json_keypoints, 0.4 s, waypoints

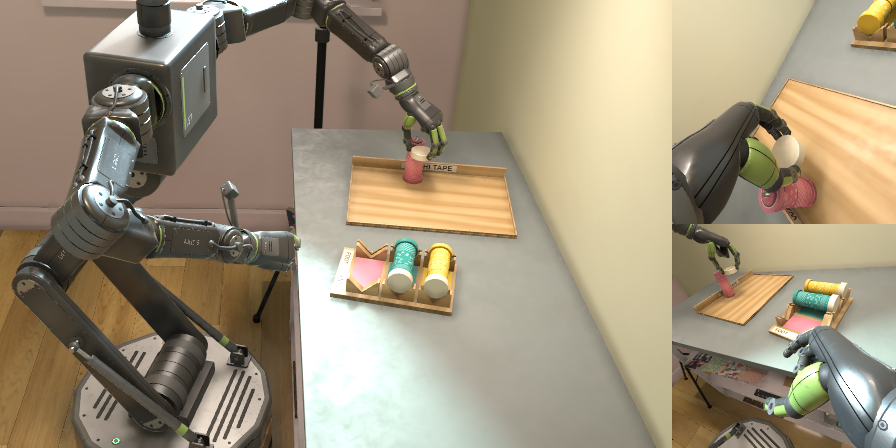R 302 -138 95, -23 68 -70, 95 32 0, 43, tips 15 7 125, 15 86 125, 6 44 74, -10 40 66, -22 39 60. L 546 302 128, 3 4 -100, -94 34 -1, 43, tips 15 -18 124, 24 -75 125, 6 -78 125, -10 -42 57, -22 -42 51. Base. Camera 646 -1458 1081, -14 82 -56, 98 20 5
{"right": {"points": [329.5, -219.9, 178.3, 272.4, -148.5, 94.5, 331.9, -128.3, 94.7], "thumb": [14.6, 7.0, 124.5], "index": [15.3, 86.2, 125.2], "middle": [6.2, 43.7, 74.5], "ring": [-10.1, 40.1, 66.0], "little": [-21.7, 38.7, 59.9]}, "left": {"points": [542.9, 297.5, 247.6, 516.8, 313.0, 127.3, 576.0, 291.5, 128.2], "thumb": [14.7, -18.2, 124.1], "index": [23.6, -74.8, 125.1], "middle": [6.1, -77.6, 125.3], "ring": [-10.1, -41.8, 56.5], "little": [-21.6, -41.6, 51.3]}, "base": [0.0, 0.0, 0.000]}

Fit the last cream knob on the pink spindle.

{"right": {"points": [329.9, -219.9, 178.3, 272.7, -148.4, 94.5, 332.3, -128.2, 94.7], "thumb": [14.6, 6.3, 124.6], "middle": [6.2, 43.7, 74.7], "ring": [-10.1, 39.8, 66.5], "little": [-21.5, 38.7, 60.0]}, "left": {"points": [539.9, 305.3, 256.1, 518.8, 311.1, 135.7, 566.9, 309.3, 136.8], "thumb": [16.3, -46.3, 116.3], "index": [22.4, -62.7, 123.1], "middle": [5.9, -61.4, 121.0], "ring": [-10.0, -42.5, 55.8], "little": [-21.4, -42.2, 50.5]}, "base": [0.0, 0.1, 0.000]}
